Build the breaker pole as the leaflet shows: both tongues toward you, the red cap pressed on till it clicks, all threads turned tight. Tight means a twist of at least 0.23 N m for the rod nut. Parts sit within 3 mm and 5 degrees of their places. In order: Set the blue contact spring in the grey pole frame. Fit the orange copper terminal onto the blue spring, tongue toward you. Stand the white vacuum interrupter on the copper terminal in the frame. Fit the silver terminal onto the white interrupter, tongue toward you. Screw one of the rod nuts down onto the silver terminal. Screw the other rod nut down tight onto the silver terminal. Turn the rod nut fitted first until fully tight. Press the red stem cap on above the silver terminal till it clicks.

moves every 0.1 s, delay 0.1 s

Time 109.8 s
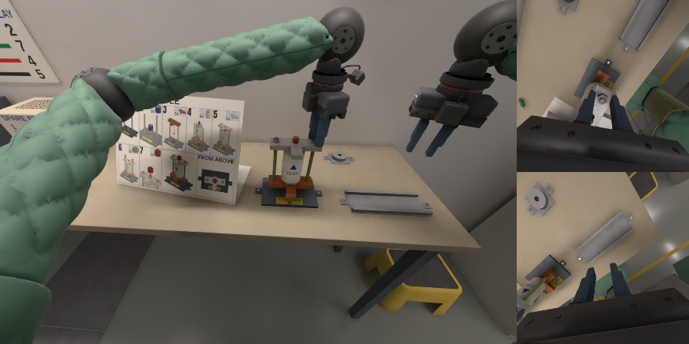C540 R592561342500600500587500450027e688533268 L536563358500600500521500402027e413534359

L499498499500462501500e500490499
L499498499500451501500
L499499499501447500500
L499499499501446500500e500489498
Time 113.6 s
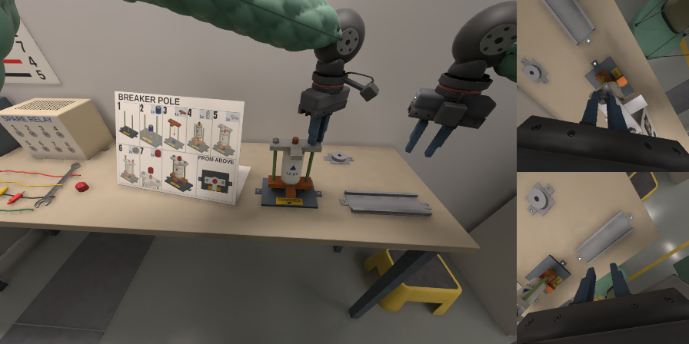C540 R592561343500600500587500450027e688534268 L536563358499600500409500459016e414481340

L499499499499558499500
L499499499500556500500e498534518
L499499499500556500500
L500499499500557499500e500531515
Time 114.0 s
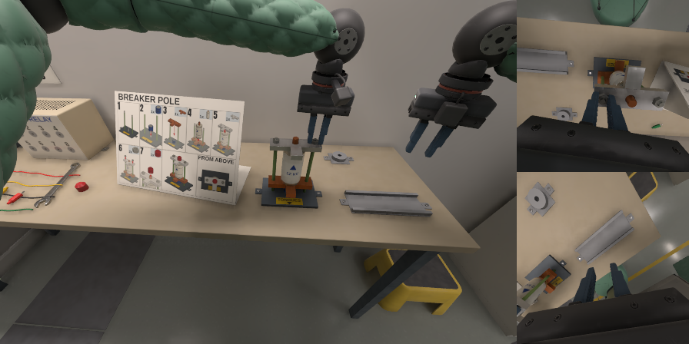C540 R592561342500600500587500450027e688534268 L536563358499600500409499542016e411494347

L500499499500558499500
L500499499500557500500e502531514
L500499499499557500500e503528512
L500499498499557499500
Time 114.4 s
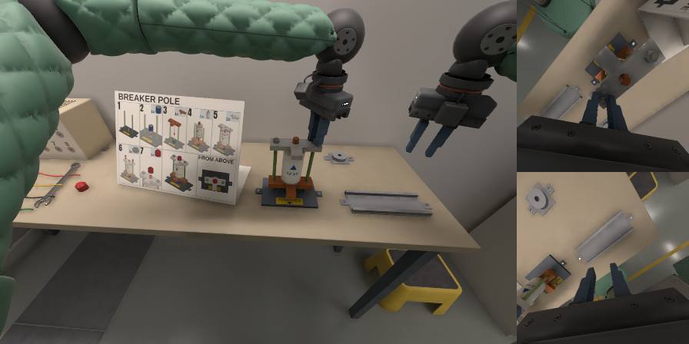C540 R592561342500600500587500450027e689534268 L536563358499600500473500596016e410504351

L500499498500557499500e503526510
L500499498500558499500
L500499498499556499500
L500499498499552500500e505523508
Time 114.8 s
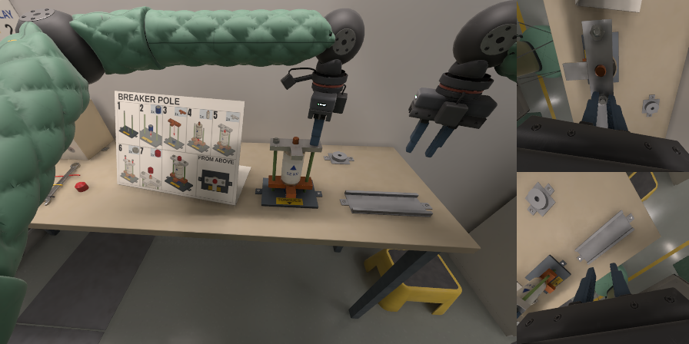C540 R592561342500600500587500450027e689534267 L536563358500600500555500584016e410515355

L500499498500548500500
L500499497500542500500
L500499497500539500500e505516505
L500499497499535499500
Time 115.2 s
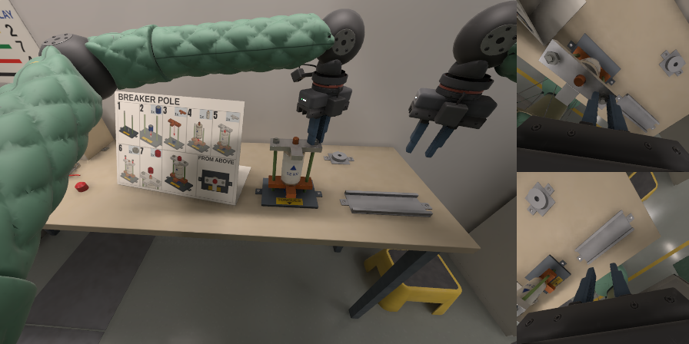C540 R592561342500600500587500450027e689534267 L536563358499600500595500530016e411521356

L500499497499533499500
L499499497499530500500
L499499497500527500500e504510503
L499499497500520500500
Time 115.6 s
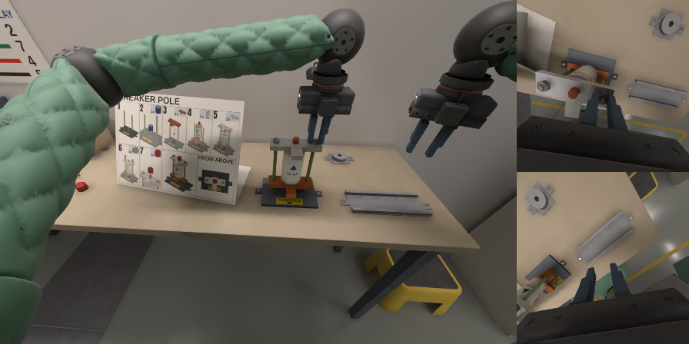C540 R592561342500600500587500450027e688534267 L536563358500600500599500484016e411525357

L499499497499513500500
L499499497499509500500
L499499498499508500500
L499499498500508500500
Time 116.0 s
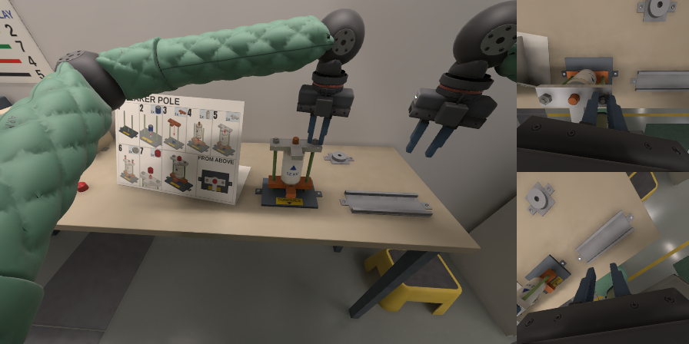C540 R592561342500600500587500450027e688534267 L536563358500600500595500467016e412526358

L499499498500508500500
hold
L499499498500503500500
hold
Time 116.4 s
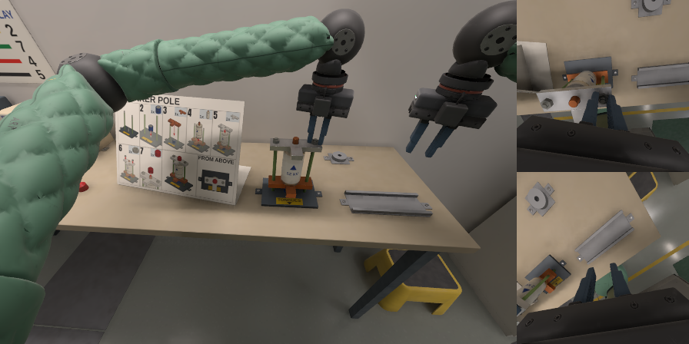C540 R592561342500600500587500450027e688534267 L536563358500600500592500461016e412527358

hold
L499499498499501500511
hold
L499499498500501500500
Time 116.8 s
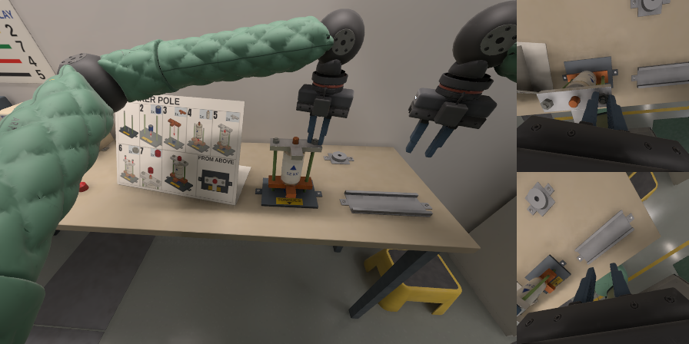C540 R592561342500600500587500450027e688534267 L536563358500600500592500460016e412527358

hold
L499498498
hold
L499494499500497500500
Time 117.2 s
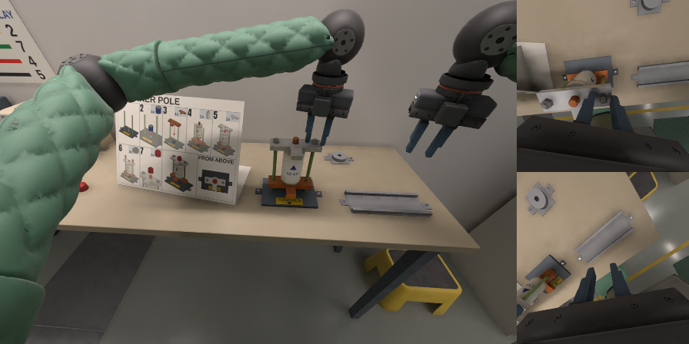C540 R592561342500600500587500450027e689534268 L536563358500600500591500459027e412527358

L499485499500491500500
L494478500500483500500e497484496
L486476501500474500500
L477480503500465500500
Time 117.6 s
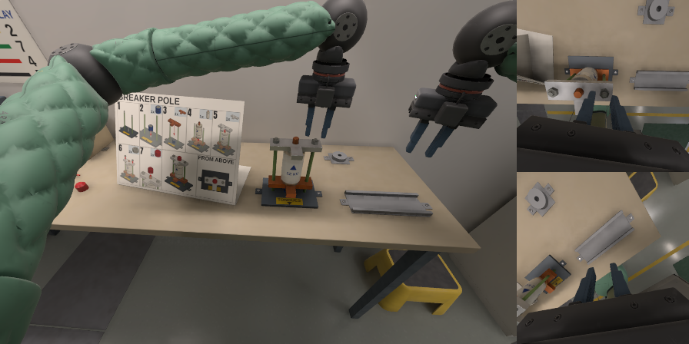C540 R592561342500600500587500450027e688534268 L533556358499600499599500483027e409520356

L470489505500460500500
L466498506500457500500e469491489
L466505503500456500500e468492488
L468511499500458500500e470496489
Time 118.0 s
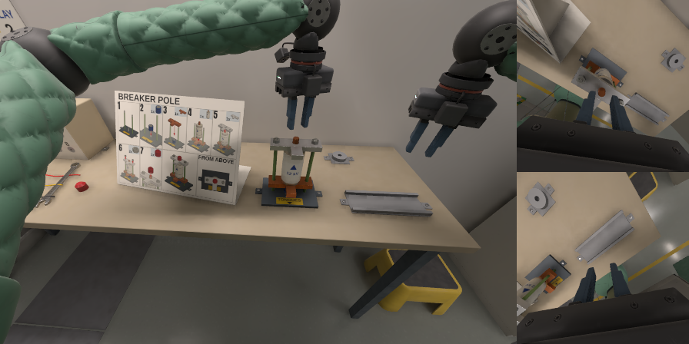C540 R592561342500600500587500450027e689534268 L520554361500600499589500545027e395515351

L472517496500464500500
L480518495500472500500
L490515497500483500500
L496509498500492500473
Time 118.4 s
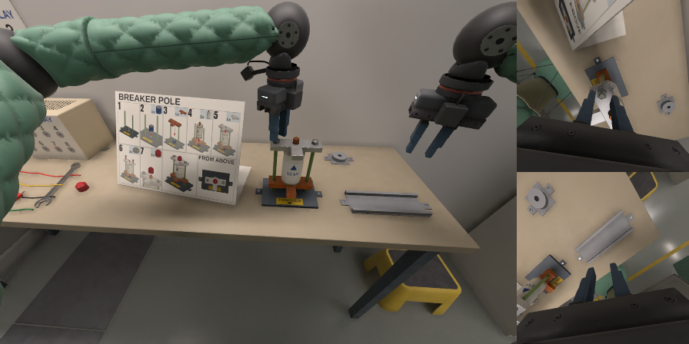C540 R592561343500600500587500450027e689534268 L512562360501600500563500578027e387517348

L498504499500497501500
hold
hold
hold
hold
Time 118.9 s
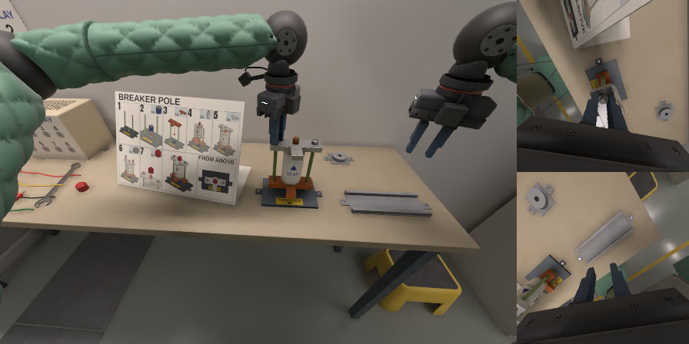C540 R592561343500600500587500450027e689534268 L512563360500600499561500580016e386517348

L499498499500515500500
L499498499500529499500e503511504
L499498499500533499500
L499498499501531500500
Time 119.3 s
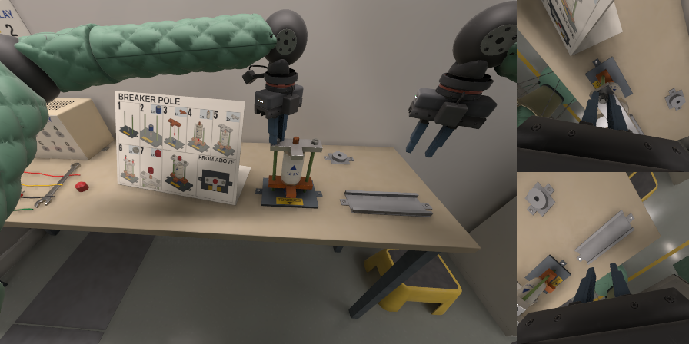C540 R592561342500600500587500450027e689534268 L512563360500600499583500556016e386520349

L499498499501529500500
L499498499500525500500
L499498499500518499500e503508503
L500498499500513499500
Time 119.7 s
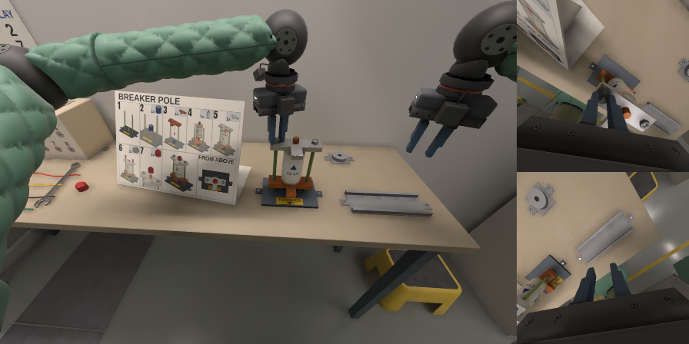C540 R592561342500600500587500450027e689534267 L511563360500600499597500525017e387523350

L500498499500509500500
L499498499500508500500
L500498499500508500500
L500498499500508500500
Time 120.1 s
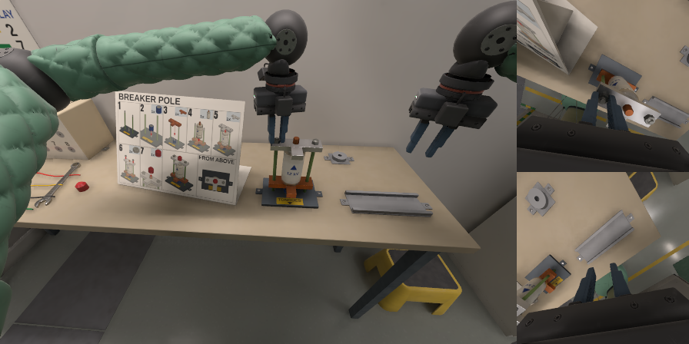C540 R592561342500600500587500450027e689534267 L512563360500600499599500515017e387524350

hold
L500498499501503499500
hold
hold
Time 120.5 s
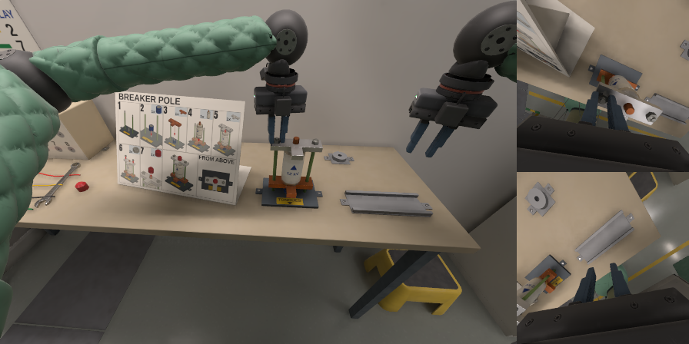C540 R592561342500600500587500450027e689534267 L512563360500600500599500510017e387525350

L500498499500501500510
hold
hold
hold
L497494498
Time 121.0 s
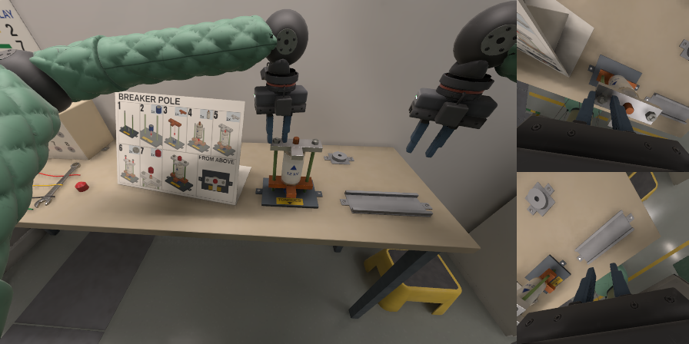C540 R592561342500600500587500450027e689534267 L512563360500600500600500510027e387525350

L495486498500499500500
L487483499500498500518e491493495
L473486499500498499500e478496489
L458493499500497499500
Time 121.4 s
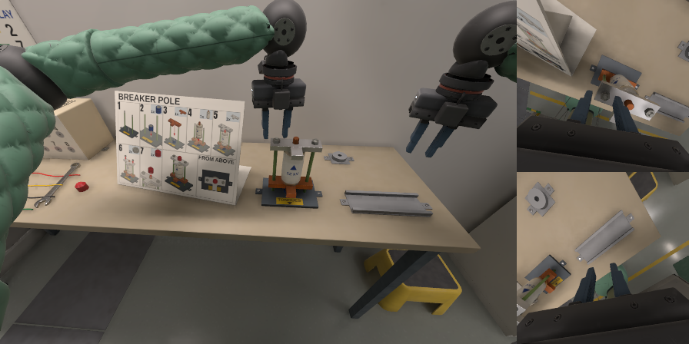C540 R592561342500600500587500450027e689534267 L508558360500600500599500511045e381522347

L446498500500496500500
L440502499500495501500e451511474
L441504499500494500500e452511471
L441505499500494500500e452513468
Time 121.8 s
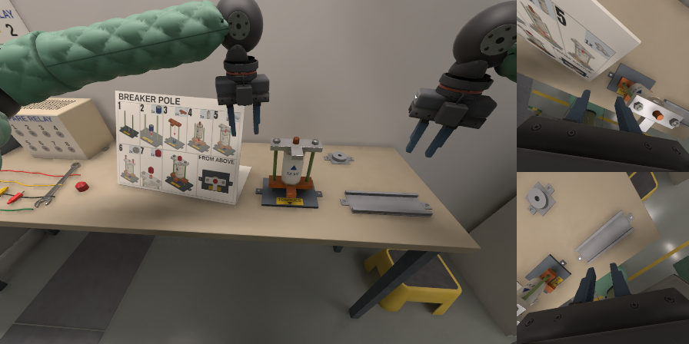C540 R592561342500600500587500450027e689534267 L485558360500600500598500518045e360526335

L441507500500494501500e455514467
L442508500500493501500e458515466
L441509501500493500500e458515462
L442512501500493500500e461516461
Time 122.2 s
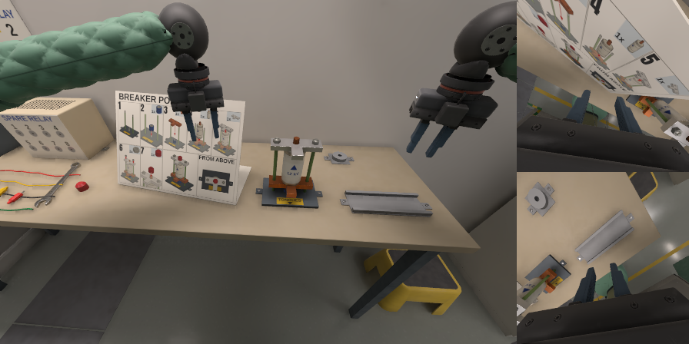C540 R592561343500600500587500450027e689534267 L459562361500600500596500528045e340531319

L441515501500493501500e464519461
L443517501500493501500e467519461
L444520502500493500500e470518460
L445523503500493500500e473516460
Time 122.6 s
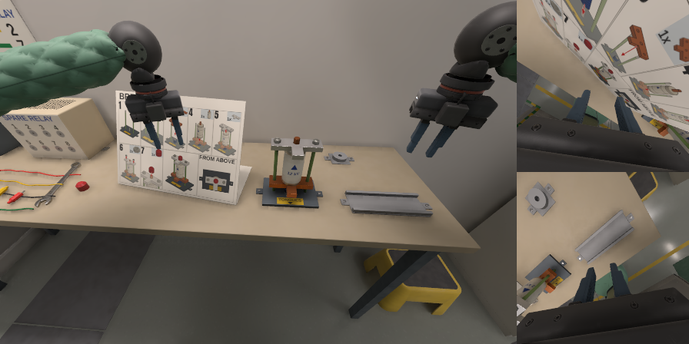C540 R593561343500600500587500450027e690535267 L435569362500600500593500538045e324539300

L445525503500492501500
L446523503500493501500
L445522503500494500500
L443519502501494500500e482511460
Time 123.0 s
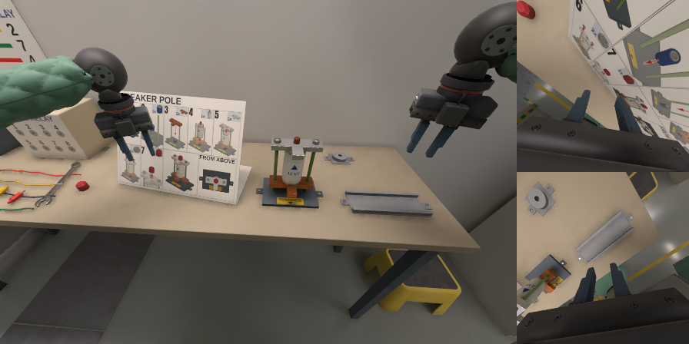C540 R593561343500600500587500450027e690535268 L411580364500600500588500547045e314546282

L442517501501494500500e486508463
L443515501500495500500e488508466
L442515501500495501500e489509467
L442515501500496501500e491506469
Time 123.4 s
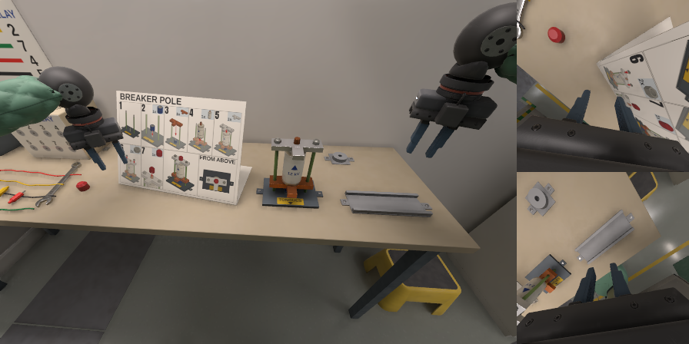C540 R593561343500600500587500450027e690535268 L386588365500600500584500555045e308549265

L444515500
L446517500
L454517500
L466517500
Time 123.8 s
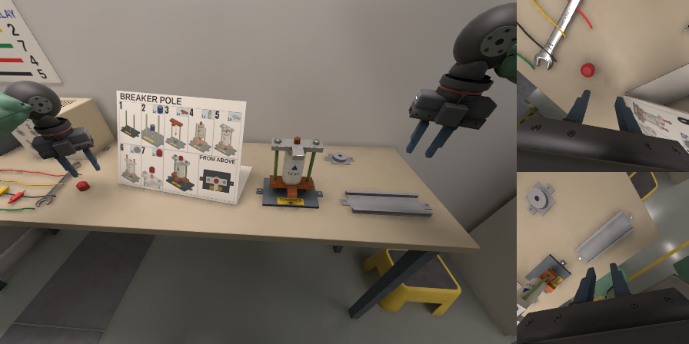C540 R593561343500600500587500450027e690535268 L362596366500600499582500557045e305552253

L482514499
L493508499
L499502500
hold
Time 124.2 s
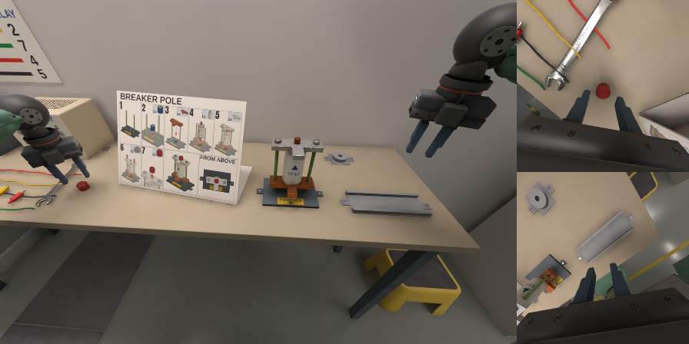C540 R593561343500600500587500450027e690534268 L355602366500600500582500557045e305553250

hold
hold
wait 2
L502498499
hold
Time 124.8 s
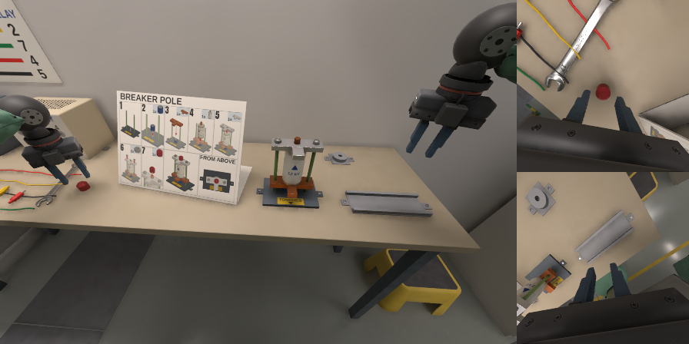C540 R593561343500600500587500450027e690534268 L355602366500600500582500557045e305553251

hold
hold
L500509499
L500519499501499499500
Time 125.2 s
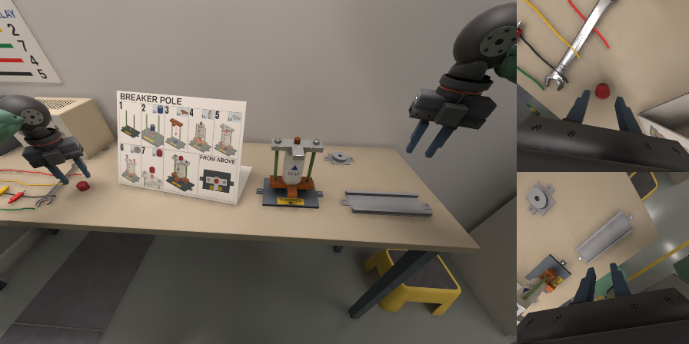C540 R593561343500600500587500450027e690534268 L355603366500600500582500557045e305553251

L500519499
L500514499
L500508499
hold
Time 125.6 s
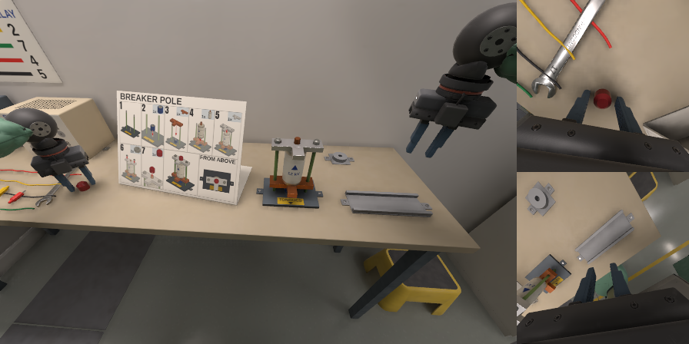C540 R593561343500600500587500450027e690534268 L355610366501600500582499557045e305554250

hold
L500498499500500500460
L500498499500500500460
L501498499500500500460
L501498499500500500471
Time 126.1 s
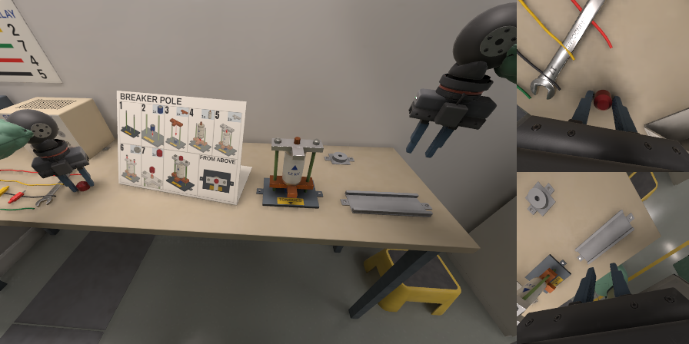C540 R593561343500600500587500450027e690534268 L355610366501600500582499558029e305554250

L500497499
L500491500
L501484500
L501480499
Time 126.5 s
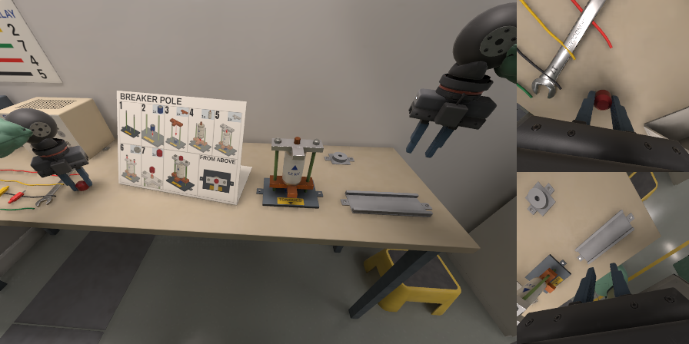C540 R593561343500600500587500450027e690534268 L355608366501600500582499557028e305554250

L501481499
L500488499e500496505
Le500497504
hold
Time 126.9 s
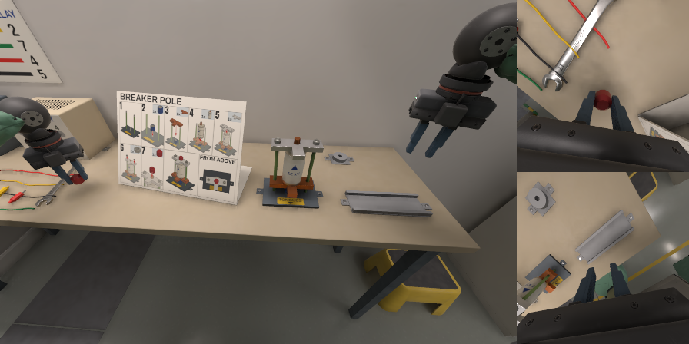C540 R593562343500600500587500450027e690535268 L355603366501600500582499557028e305553250

hold
L508492499
L517485498
L530481497
